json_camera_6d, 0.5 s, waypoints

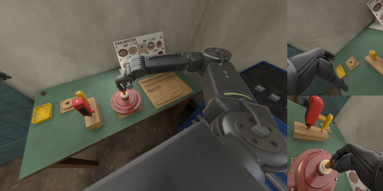R -116 -34 547, -1 60 80, -92 -31 22, 2, tips 13 32 104, 20 47 106, 5 46 105, -8 33 55, -18 33 50. L -445 -29 298, 0 60 80, 46 71 -53, 81, tips 13 10 103, 18 -89 104, 3 -90 105, -11 -90 102, -24 -88 86. Base. Camera 569, 0 -60 -80
{"right": {"position": [-0.116, -0.034, 0.547], "rotation": [-0.383, 0.738, -0.555, -0.924, -0.312, 0.223], "gripper": 0.002, "thumb": [0.013, 0.032, 0.104], "index": [0.020, 0.047, 0.106], "middle": [0.005, 0.046, 0.105], "ring": [-0.008, 0.033, 0.055], "little": [-0.018, 0.033, 0.050]}, "left": {"position": [-0.445, -0.029, 0.298], "rotation": [0.890, -0.364, 0.275, 0.457, 0.711, -0.535], "gripper": 0.081, "thumb": [0.013, 0.010, 0.103], "index": [0.018, -0.089, 0.104], "middle": [0.003, -0.090, 0.105], "ring": [-0.011, -0.090, 0.102], "little": [-0.024, -0.088, 0.086]}, "base": [0.000, 0.000, 0.000]}

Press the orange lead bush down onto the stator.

{"right": {"position": [-0.115, -0.026, 0.558], "rotation": [-0.383, 0.739, -0.554, -0.924, -0.305, 0.233], "gripper": 0.002, "thumb": [0.013, 0.032, 0.105], "index": [0.020, 0.046, 0.105], "middle": [0.005, 0.047, 0.105], "ring": [-0.008, 0.033, 0.055], "little": [-0.018, 0.032, 0.051]}, "left": {"position": [-0.445, -0.030, 0.299], "rotation": [0.890, -0.364, 0.275, 0.457, 0.710, -0.536], "gripper": 0.081, "thumb": [0.013, 0.010, 0.103], "index": [0.018, -0.089, 0.104], "middle": [0.003, -0.090, 0.105], "ring": [-0.011, -0.090, 0.102], "little": [-0.024, -0.088, 0.086]}, "base": [0.000, 0.000, 0.000]}
